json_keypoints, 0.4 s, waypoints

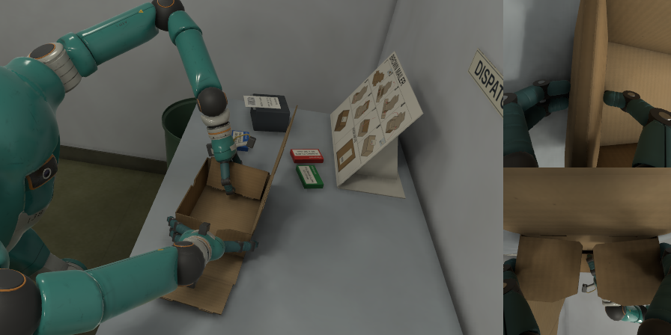R 537 -52 840, 15 85 -51, -99 16 -1, 126, tips 0 -92 134, 12 90 136, -12 99 131. L 569 143 816, 35 -27 -90, -11 -96 25, 38, tips 0 27 129, 12 -26 130, -12 -29 130. Base. Camera 579 -760 1537, 2 81 -58, 99 6 12
{"right": {"points": [519.3, -153.6, 901.0, 608.9, -63.5, 840.9, 464.7, -39.8, 839.3], "thumb": [0.0, -92.0, 133.7], "index": [11.5, 90.4, 136.3], "middle": [-11.5, 99.2, 130.6]}, "left": {"points": [526.7, 176.1, 923.9, 565.3, 115.6, 823.4, 571.8, 171.3, 809.0], "thumb": [0.0, 27.4, 128.6], "index": [11.5, -26.3, 129.7], "middle": [-11.5, -28.9, 130.4]}, "base": [0.0, 0.0, 0.000]}

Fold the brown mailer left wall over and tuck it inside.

{"right": {"points": [519.7, -152.0, 902.0, 609.0, -62.1, 841.4, 464.9, -38.4, 840.2], "thumb": [0.0, -83.8, 139.3], "index": [11.5, 78.5, 141.8], "middle": [-11.5, 95.3, 132.6]}, "left": {"points": [526.3, 176.0, 923.6, 565.1, 117.1, 822.7, 571.1, 169.7, 809.1], "thumb": [0.0, 27.3, 127.6], "index": [11.5, -24.3, 129.3], "middle": [-11.5, -25.8, 129.2]}, "base": [0.3, -0.1, 0.000]}
